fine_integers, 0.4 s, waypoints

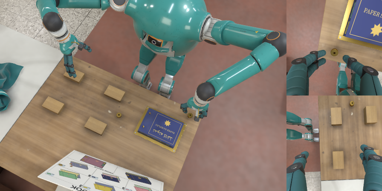R 446 -260 154, 2 33 -94, 100 -2 1, 126, tips 0 -75 145, 12 74 147, -12 74 147. L 418 294 51, -1 0 -100, 18 -98 0, 42, tips 0 30 145, 12 -29 146, -12 -29 146. Base. Camera 904 202 1127, -40 -13 -91, -40 91 5
44587,-25996,15408,-20642,-20280,-3624,12610,0,-7490,14534,1151,7380,14682,-1152,7414,14652,41799,29365,5133,31288,2801,-187,4191,0,3020,14532,1152,-2881,14648,-1151,-2881,14648,0,0,0

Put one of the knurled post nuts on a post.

44624,-25962,15431,-20653,-20281,-3587,12610,0,-7482,14539,1152,7341,14697,-1151,7406,14658,41795,29279,4825,31295,2791,-182,3773,0,2620,14532,1152,-2581,14648,-1151,-2581,14648,-70,7,0
